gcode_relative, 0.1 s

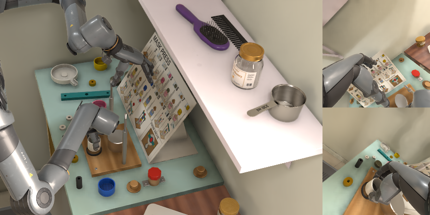R 392 -29 56, -1 1 -100, 0 100 1, 38, tips 17 18 123, 26 72 125, 6 73 125, -14 43 56. L 512 -64 340, 0 0 -100, -100 0 0, 96, tips 17 13 122, 29 -106 123, 6 -107 125, -18 -107 121. Base. Camera 139 -1202 1350, 29 67 -68, 94 -32 8

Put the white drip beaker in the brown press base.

T1 G91 G1 X0.2 Y-0.5 Z-1.1 A0.0 B-0.5 C0.0 S23.7
